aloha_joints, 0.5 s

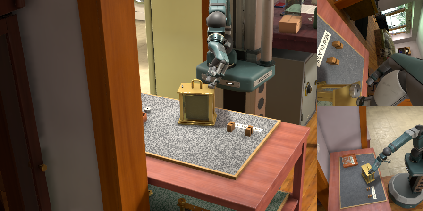R joints -30 10 101 17 -43, 589 289 178, 51 -18 -84, 46 88 9, 18, tips 15 24 124, 15 70 126, 6 43 74. Torso joints 479. Base. Camera 2008 1218 897, -69 -58 -43, -62 78 -5
[-0.520, 0.172, 1.758, 0.304, -0.742, 0.18, 0.015, 0.024, 0.124, 0.015, 0.070, 0.126, 0.006, 0.043, 0.074, 0.479, 0.000, 0.000, 0.000]

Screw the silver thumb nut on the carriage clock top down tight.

[-0.545, 0.158, 1.840, 0.243, -1.112, 0.18, 0.015, 0.025, 0.124, 0.015, 0.069, 0.125, 0.006, 0.044, 0.074, 0.479, 0.000, 0.000, 0.000]
